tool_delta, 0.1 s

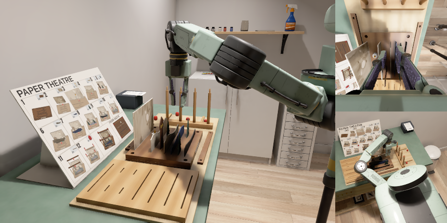R 39 251 899, 1 100 0, 96 -1 -27, 24. Base. Camera 1229, 0 31 95, 100 0 0

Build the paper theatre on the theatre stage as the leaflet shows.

R545474479501500500500 B500500500
